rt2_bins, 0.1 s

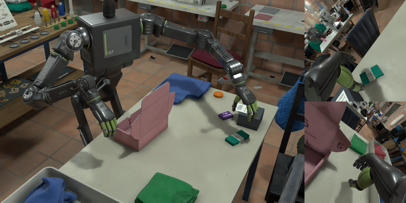R 433 -255 168, 0 -1 -100, 97 25 -1, 45, tips 15 17 124, 21 77 125, 4 77 125, -13 77 122, -28 79 110. L 660 350 152, -1 0 -100, -100 -3 1, 83, tips 15 2 124, 21 -96 126, 4 -95 125, -13 -97 122, -27 -93 108. Base. Camera 1477 -772 1059, -68 49 -54, 58 82 2

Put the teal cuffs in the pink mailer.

0 128 128 128 128 128 128 137 128 128 128 128 128 128 128 128 128 128 128 128 128 128 128 129 128 117 128 128 128 35 128 128 128 128 128 128 128 128 128 128 128 128 128 128 128 128 128 128
